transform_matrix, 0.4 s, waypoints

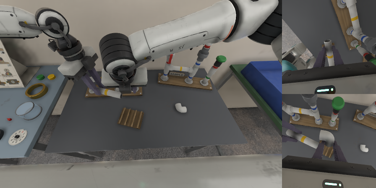R 424 37 208, 38 0 -92, 1 -100 0, 32. L 438 170 202, -6 -16 -98, 95 -31 -1, 25. Base. Head -2 54. Camera 143 -2 571, 58 -2 -81, -4 -100 0
right matrix: 0.924 0.006 0.382 0.424 0.005 -1.000 0.003 0.037 0.382 -0.001 -0.924 0.208; gripper: 0.032
left matrix: 0.304 0.951 -0.065 0.438 0.937 -0.310 -0.162 0.170 -0.174 -0.011 -0.985 0.202; gripper: 0.025
base: 0.000 0.000 0.000
head: -0.039 0.950

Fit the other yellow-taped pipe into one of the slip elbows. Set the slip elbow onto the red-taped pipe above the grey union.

right matrix: 0.924 0.009 0.382 0.425 0.006 -1.000 0.011 0.038 0.382 -0.008 -0.924 0.209; gripper: 0.022
left matrix: 0.047 0.999 -0.018 0.445 0.985 -0.049 -0.167 0.195 -0.167 -0.010 -0.986 0.231; gripper: 0.001
